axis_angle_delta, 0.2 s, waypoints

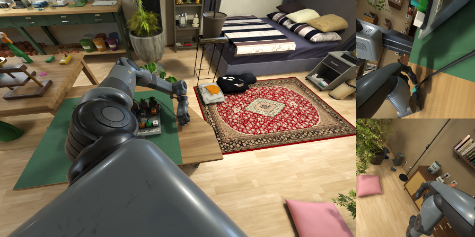R 391 -338 297, -1 0 -100, -20 -98 0, 28, tips 17 16 108, 27 77 109, 6 44 75, -13 40 67. L 442 293 4, 9 -56 -83, 90 40 -18, 9, tips 17 -29 107, 26 -64 109, 6 -44 74, -13 -40 67. Base. Head 43 54. Camera 103 49 624, 42 40 -81, 68 -73 0

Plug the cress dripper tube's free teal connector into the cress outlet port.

right position: 0.1 0.0 0.0; rotation: 0.94 0.33 0.06 0.2; gripper: 2.7; thumb: 0.0 0.0 0.0; index: 0.0 0.0 0.0; middle: 0.0 0.0 0.0; ring: 0.0 0.0 0.0
left position: 0.8 1.4 -0.1; rotation: 0.30 0.91 -0.29 0.1; gripper: 0.9; thumb: 0.1 0.2 0.2; index: 0.0 0.0 0.0; middle: 0.0 0.0 0.0; ring: 0.0 0.1 0.0
base: 0.0 0.0 0.0
